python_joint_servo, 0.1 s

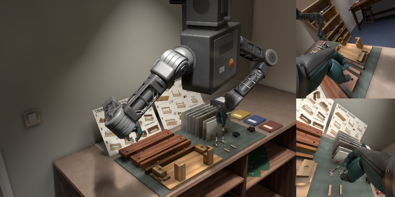R joints -50 53 -59 134 -56 -90 124, 26 -226 182, 0 1 -100, 77 -63 -1, 24, tips 15 27 125, 23 66 125, 6 67 125, -10 40 66. L joints 23 52 -51 107 84 -87 -99, 330 216 211, 3 3 -100, 75 65 5, 23, tips 15 -28 124, 24 -66 125, 6 -65 125, -10 -40 66. Torso joints 756. Base. Camera -661 1316 1059, 57 -72 -39, -80 -60 -6
right.servo_j([-0.874, 0.924, -1.025, 2.346, -0.982, -1.570, 2.156])
right.gripper.move(0.024)
right.move_thumb(0.015, 0.027, 0.125)
right.move_index(0.023, 0.066, 0.125)
right.move_middle(0.006, 0.067, 0.125)
right.move_ring(-0.010, 0.040, 0.066)
left.servo_j([0.406, 0.901, -0.882, 1.861, 1.473, -1.518, -1.722])
left.gripper.move(0.023)
left.move_thumb(0.015, -0.028, 0.124)
left.move_index(0.024, -0.066, 0.125)
left.move_middle(0.006, -0.065, 0.125)
left.move_ring(-0.010, -0.040, 0.066)
torso.move(0.756)
base.move(0.000, 0.000, 0.000)

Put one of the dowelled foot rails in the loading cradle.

right.servo_j([-0.788, 1.016, -1.015, 2.287, -0.943, -1.386, 2.066])
right.move_index(0.024, 0.066, 0.126)
right.move_middle(0.006, 0.066, 0.126)
left.servo_j([0.410, 0.774, -1.027, 1.848, 1.293, -1.537, -1.804])
left.move_middle(0.006, -0.066, 0.125)
left.move_ring(-0.010, -0.040, 0.067)
